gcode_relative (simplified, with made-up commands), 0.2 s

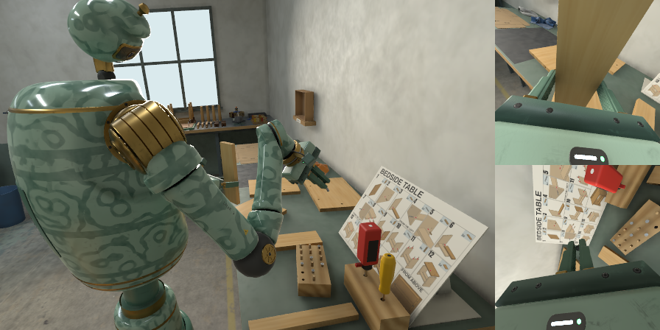R 488 -248 1129, 66 -26 -71, -75 -11 -65, 8. L 453 222 1000, 96 11 -27, 12 -99 2, 76. Base. Camera -91 -726 1443, 53 78 -32, 81 -58 -7

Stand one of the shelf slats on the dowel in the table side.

T1 G91 G1 X0.0 Y0.0 Z0.0 A0.0 B0.0 C0.0 S0.0
T2 G91 G1 X0.0 Y0.0 Z0.0 A0.0 B0.0 C0.0 S65.6
M100 (base) 0.2 0.5 -0.1
